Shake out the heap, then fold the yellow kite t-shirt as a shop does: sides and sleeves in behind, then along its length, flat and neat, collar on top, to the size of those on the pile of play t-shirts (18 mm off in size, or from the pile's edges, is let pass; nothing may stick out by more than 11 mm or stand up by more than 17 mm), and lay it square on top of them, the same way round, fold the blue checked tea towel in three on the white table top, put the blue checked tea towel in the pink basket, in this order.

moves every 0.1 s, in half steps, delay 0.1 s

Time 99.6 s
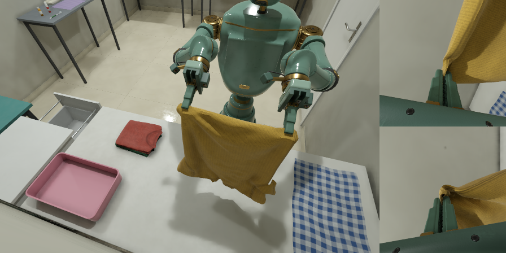C551 R493604349470534411511594532003e489627453 L561603326471534411511594533003e629625405

hold
R505484521 L507484520
R510466530 L510466530
R500438497 L499438496
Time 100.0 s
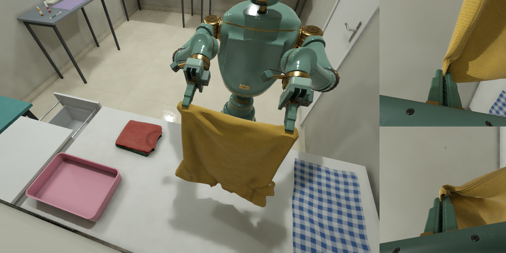C551 R494600352471534411511594532003e488626453 L562600328471534411511594532003e630624405

R486418451 L483418450
R485438449 L483438450
R492474479 L493474480
R504528519 L506528518
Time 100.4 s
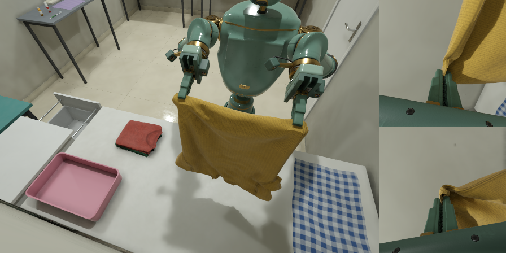C551 R491589344471535411511594533003e497613450 L560589320471535411511594533003e622611408

R515584551 L517582550
R519618563 L521616562
R515588546 L515590546
R507536520
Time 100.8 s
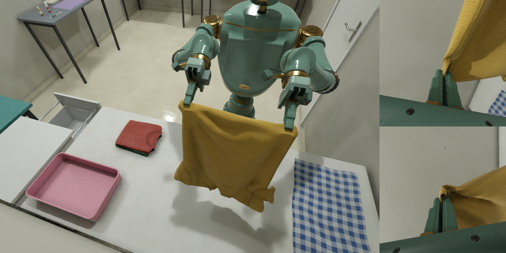C551 R495608354470534411511594532003e486633455 L563608331471534410510594532003e633631405

R495470486 L496470485
R485418454 L487418455
R481390437 L482390439
R488418457 L486418458
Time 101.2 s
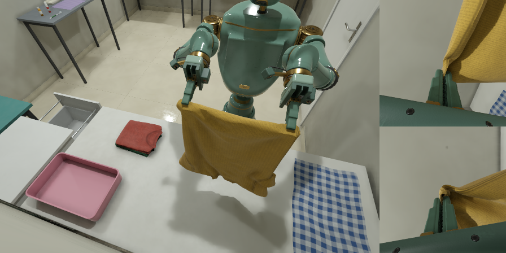C551 R491592344471535411511594533003e494618451 L560592321471535411511594533003e625617407

R496464488 L495464486
R502528513 L504526512
R508586531 L508586531
R507582527 L509584526
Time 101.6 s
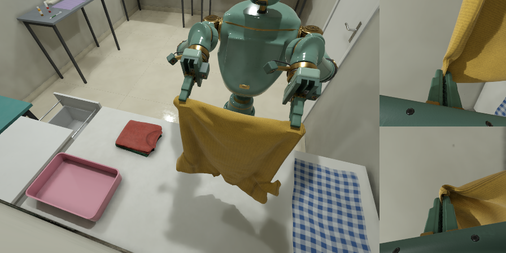C551 R492598347470534411511594532003e492623452 L561598324471534411510594532003e627621406

R505540514 L505540514
L502504506500500500500
hold
hold
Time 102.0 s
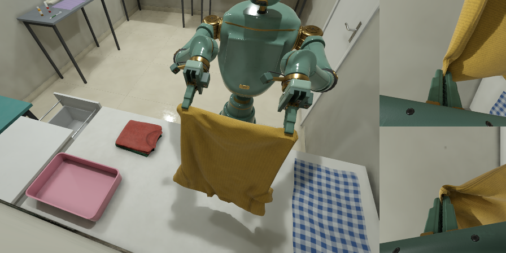C551 R493603349470534411511594532003e490628453 L561603326471534411511594532003e629626405

hold
hold
hold
hold
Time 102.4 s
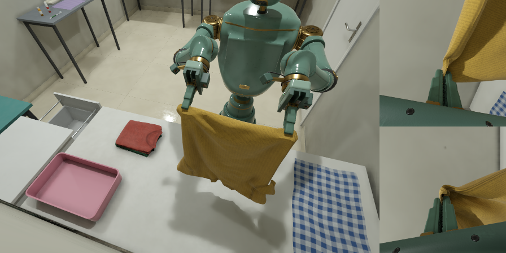C551 R493604349470534411511594532003e490628453 L561603325471534411511594532003e629626405

L501498502
hold
R498498501 L503498500
hold
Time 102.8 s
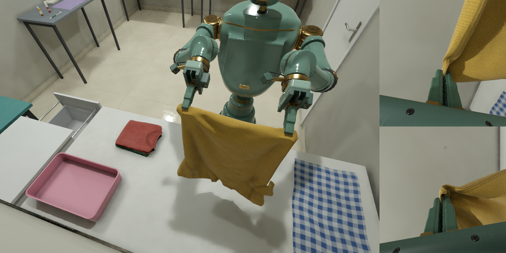C551 R493604348470534411511594532003e490628453 L561603325471534411511594532003e629626405

hold
hold
hold
hold
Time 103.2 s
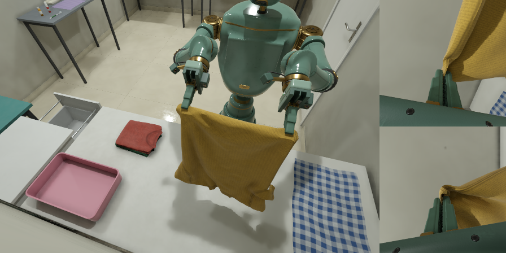C551 R492604348470534411511594532003e490628453 L561603325471534411511594532003e629626405

hold
hold
hold
hold
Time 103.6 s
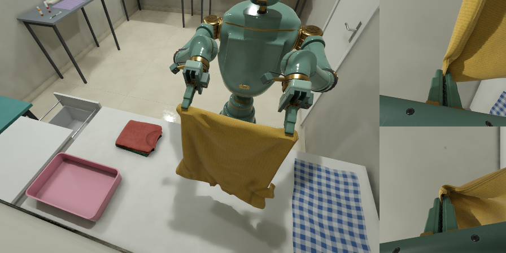C551 R492604349470534411511594532003e490628453 L562603325471534411511594532003e629626405

hold
hold
hold
hold
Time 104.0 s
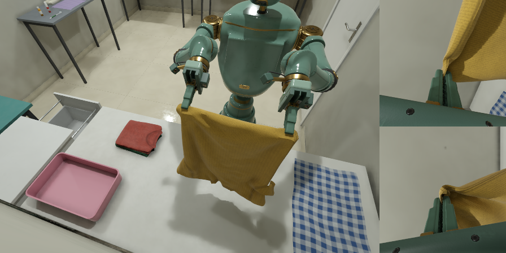C551 R492604349470534411511594532003e490628453 L562603325471534411511594532003e629626405

hold
hold
hold
hold
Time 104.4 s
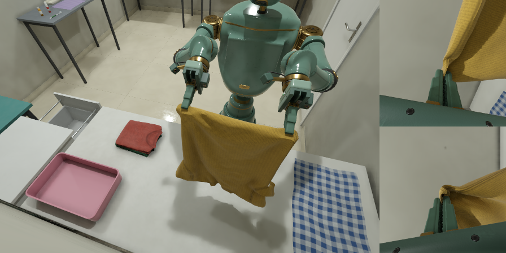C551 R492604349470534411511594532003e490628453 L562603325471534411511594532003e629626405

hold
hold
hold
hold
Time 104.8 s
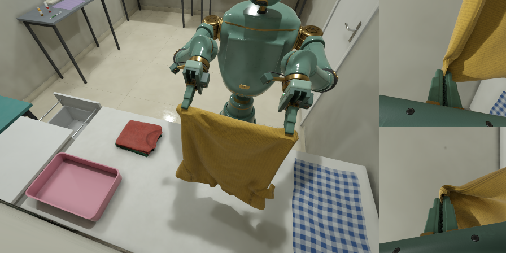C551 R492604349470534411511594532003e490628453 L562603325471534411511594532003e629626405

hold
hold
hold
hold
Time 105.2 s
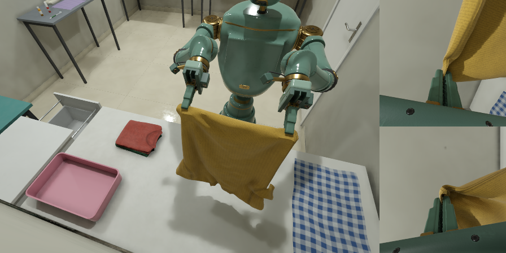C551 R492604349470534411511594532003e490628453 L562603325471534411511594532003e629626405

hold
hold
hold
hold
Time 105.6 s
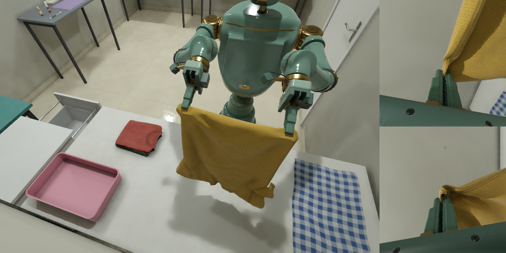C551 R492604349470534411511594532003e490628453 L562603325471534411511594532003e629626405

hold
hold
hold
hold
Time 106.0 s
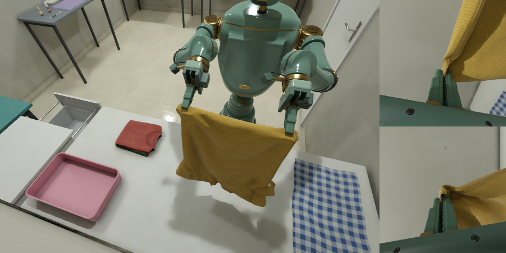C551 R492604349470534411511594532003e490628453 L562603325471534411511594532003e629626405

hold
hold
hold
hold
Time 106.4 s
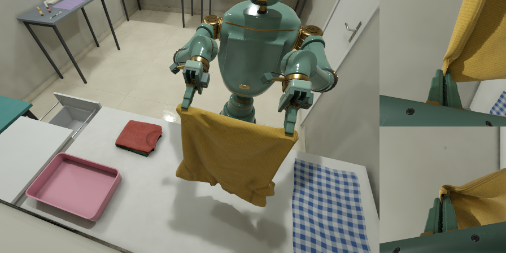C551 R492604349470534411511594532003e490628453 L562603325471534411511594532003e629626405

hold
hold
hold
hold
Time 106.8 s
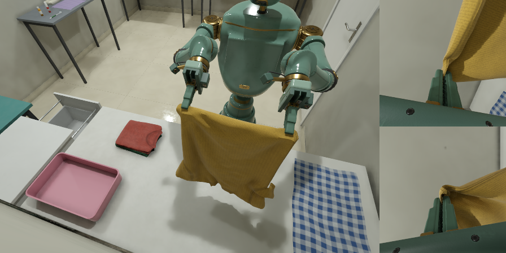C551 R492604349470534411511594532003e490628453 L562603325471534411511594532003e629626405

hold
hold
hold
hold
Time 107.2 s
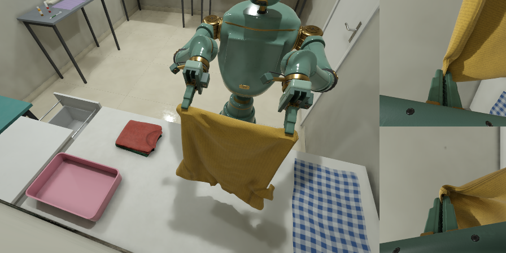C551 R492604349470534411511594532003e490628453 L562603325471534411511594532003e629626405

hold
hold
hold
hold
hold
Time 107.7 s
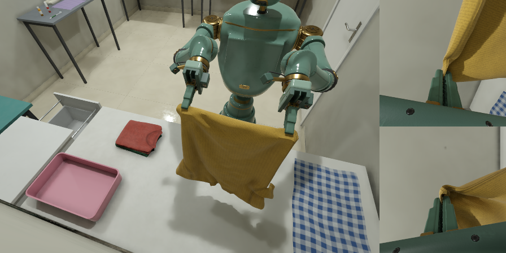C551 R492604349470534411511594532003e490628453 L562603325471534411511594532003e629626405

hold
hold
hold
hold
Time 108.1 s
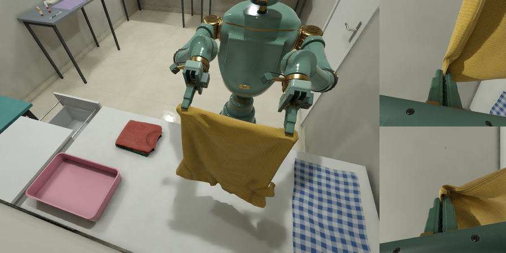C551 R492604349470534411511594532003e490628453 L562603325471534411511594532003e629626405

hold
hold
hold
hold
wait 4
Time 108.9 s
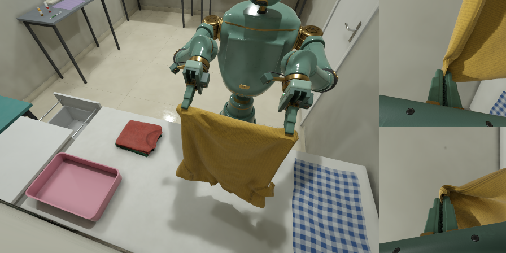C551 R492604349470534411511594532003e490628453 L562603325471534411511594532003e629626405

hold
hold
hold
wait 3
R492508476496500501500 L493508478496500501500
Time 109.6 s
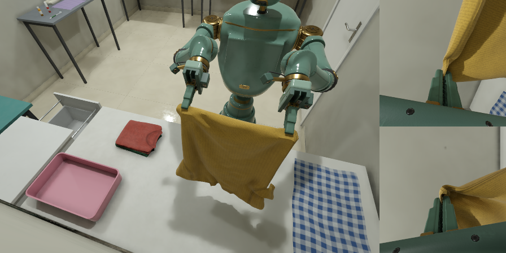C551 R492604349470534411511594532003e490628453 L562603325471534411511594532003e629626405

R484518452491500502500 L485518454492500503500
R482524446490500503500 L484524445490500503500
R484524452491500504500 L486526451490500503500
R489524461491500504500 L489526461490500503500
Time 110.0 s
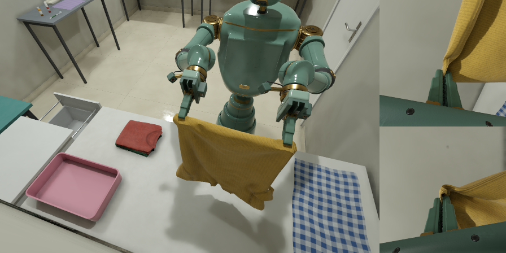C551 R489608339470530409510596528003e493627451 L559608316470529409509596528003e625625406

R491524467490500503500 L491526467490500503500
R491528472490500503500 L491530472490500503500
R492530476490500503500 L492532476491500504500
R494532482490500503500 L494532482491500504500
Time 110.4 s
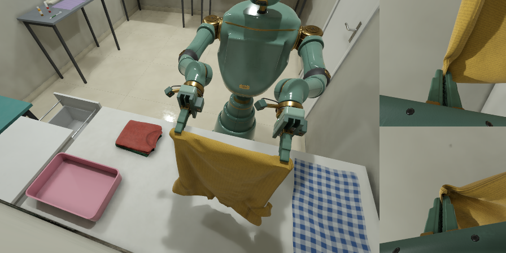C551 R487614332469523408507597522003e496628449 L556614308470522407507597521003e622627407

R496532488490500503500 L496532488490502503500
R500532493490498503500 L497534492490502503500
R500536497490500503500 L500536497492500503500
R501538504496500501500 L502538503
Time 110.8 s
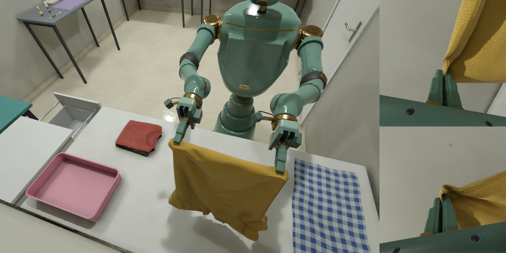C551 R486622329469516406505599515003e496634450 L555621306469515406505599515003e622632407

R503542510503500500500 L506540511502500499500
R505542521504500499500e481526514 L507544520503500498500e524528499
R509544528506500498500e477534519 L507546527506500498500
R509548533506500498500e478540521 L509548533506500498500
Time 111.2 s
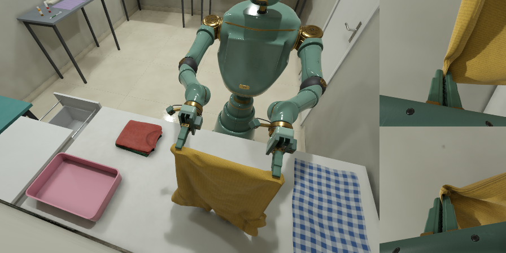C551 R487631332469517407505599516003e493641453 L556631308469517406505599516003e627639407

R508550531506500498500 L509548533506500498500
R510546530506500498500 L511546532506500498500
R511546532508500497500 L511546532506500498500
R511546534508500497500 L512546533506500498500
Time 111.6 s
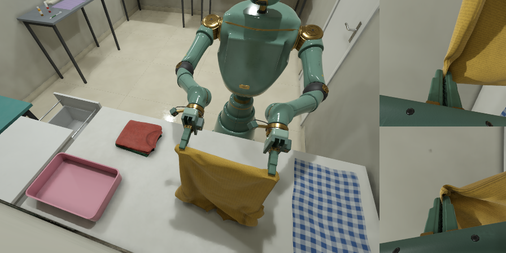C551 R489642338469522407507598521003e489649458 L558642315469522407507598521003e633647409

R510546537506500498500 L512546536508500497500
R513546540506500498500 L511546539508500497500
R513546540506500498500 L513546540506500498500
R514546542508500497500 L514548542506500498500
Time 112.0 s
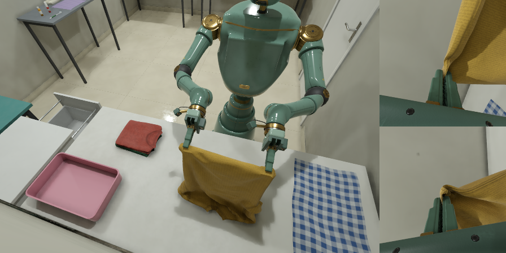C551 R491652347470527409509596526003e486657464 L561652323470527409509596526003e638655411

R514546542508500497500 L514546542508500497500
R515548544508500497500 L515548544508500497500
R513546545506500498500 L513546545508500497500
R515546546506500498500 L515546546506500498500
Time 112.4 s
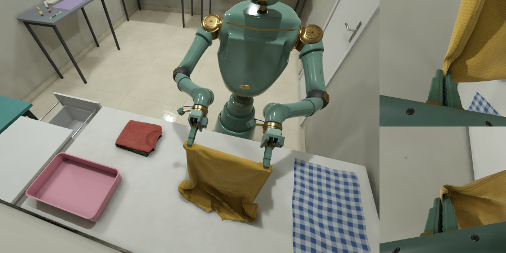C551 R495663356470533410511594531003e484665471 L564663333470532410510595531003e644663415

R515546546508500497500 L515546546507500500500e526526515
R516546545508500497500e491522529 L516546545509500498500
R515546546509500498500 L515546546508500497500
R515544546509500498500 L515546546508500497500
